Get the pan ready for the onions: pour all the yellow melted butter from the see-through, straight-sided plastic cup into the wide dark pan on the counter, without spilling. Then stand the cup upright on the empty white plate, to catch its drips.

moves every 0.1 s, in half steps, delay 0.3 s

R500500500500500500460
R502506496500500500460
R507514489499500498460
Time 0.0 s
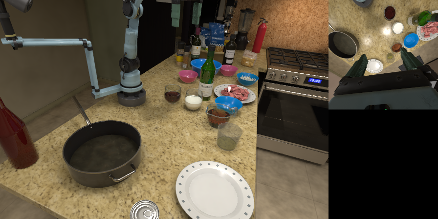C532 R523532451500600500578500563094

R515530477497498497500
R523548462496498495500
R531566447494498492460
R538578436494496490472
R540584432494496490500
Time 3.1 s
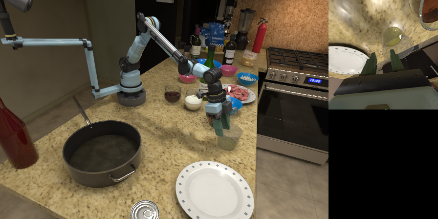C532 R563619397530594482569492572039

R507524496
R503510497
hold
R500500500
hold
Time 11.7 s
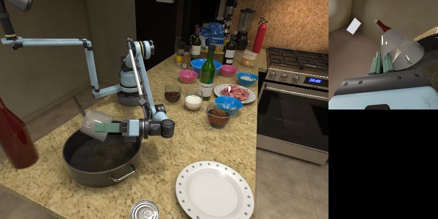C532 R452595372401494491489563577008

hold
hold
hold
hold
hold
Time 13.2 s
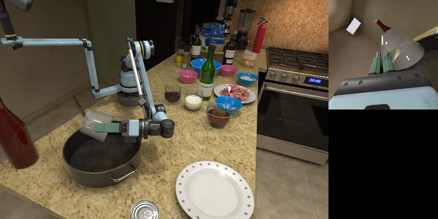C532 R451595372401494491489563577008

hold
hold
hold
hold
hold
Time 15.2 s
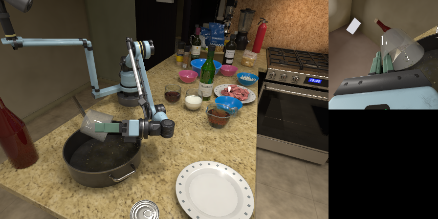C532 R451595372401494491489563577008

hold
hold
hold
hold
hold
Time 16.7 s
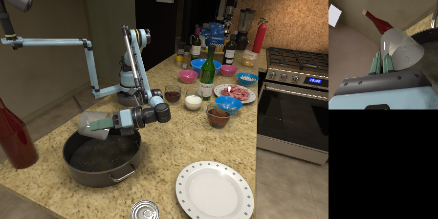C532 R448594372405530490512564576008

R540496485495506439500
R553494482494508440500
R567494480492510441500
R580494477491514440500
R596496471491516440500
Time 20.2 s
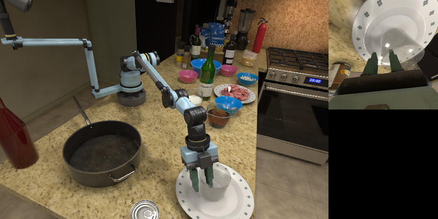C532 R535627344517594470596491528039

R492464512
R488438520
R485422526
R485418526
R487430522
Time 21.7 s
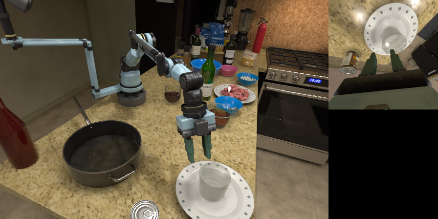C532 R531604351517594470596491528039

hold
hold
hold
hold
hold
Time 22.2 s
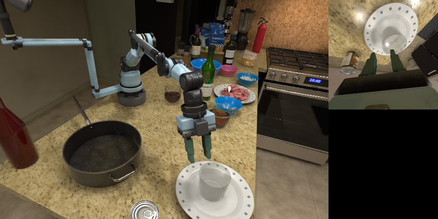C532 R531604351517594470596491528039

hold
hold
hold
hold
hold
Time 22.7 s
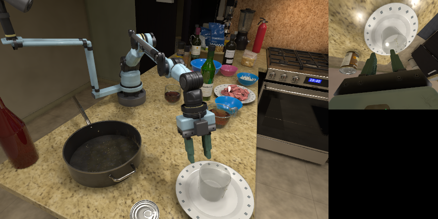C532 R531604351517594470596491528039

hold
hold
hold
hold
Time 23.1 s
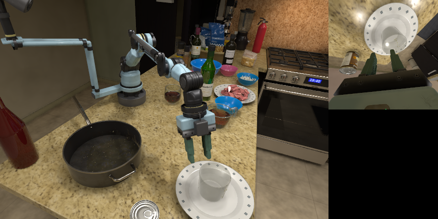C532 R531604351517594470596491528039

hold
hold
hold
hold
hold
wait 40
done
